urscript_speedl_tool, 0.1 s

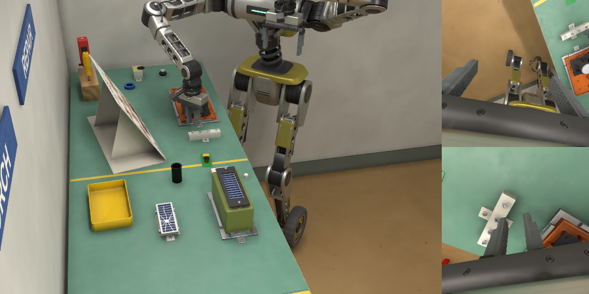R -96 1027 1759, 0 100 1, -82 0 57, 24. L 208 706 1694, 0 100 0, -88 0 47, 110. Base. Camera 1090, 0 54 84, 100 -1 0

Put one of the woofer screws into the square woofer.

speedl(in_tool([0.043, -0.027, 0.072, 0.01, 0.01, -0.05]), a=5) # right
rq_move(199) # right
speedl(in_tool([0.000, 0.000, 0.000, 0.00, 0.00, 0.00]), a=5) # left
rq_move(0) # left
set_base([0.000, 0.000, 0.00])
